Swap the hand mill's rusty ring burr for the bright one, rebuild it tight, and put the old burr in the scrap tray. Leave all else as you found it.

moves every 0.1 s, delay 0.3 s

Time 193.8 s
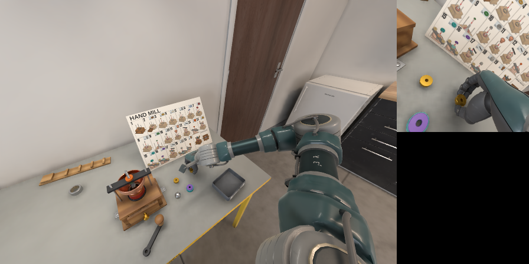C537 R496642347500600500445500583019t514529624i523563626m506563625r490543556l478542550e585559316

hold
R500500499
R500500499t501512497i499494498m501496499
Rt500505499i500497499m500498500
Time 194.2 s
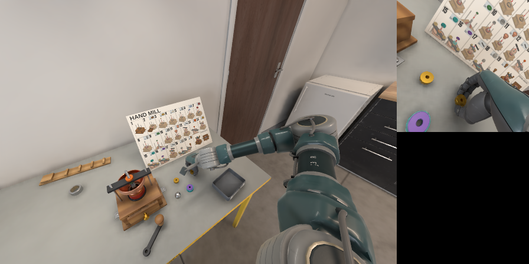C537 R496645347500600500445500584019t514529624i523563626m506563625r490543556l478542550e584560317

R500499499t500499500i500501500m499500500
Rt500499500m499501500
Rt500499500i500502500m500502500
Rt500498500i500502500m500503500
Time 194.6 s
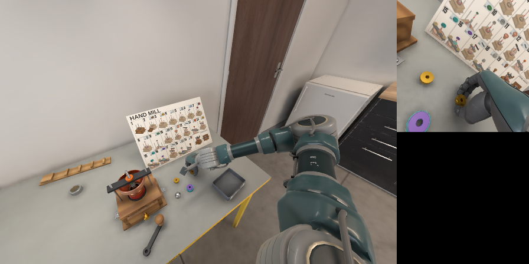C537 R496645348500600500445500584020t514529624i524564625m506563625r490543556l478542550e585560317

Rt500496500i500504500m500504500
Rt501493500i500508500m500507500r500498503l500498504
Rm501506500r500497504l500499503
Ri500504500r500499505l501498506
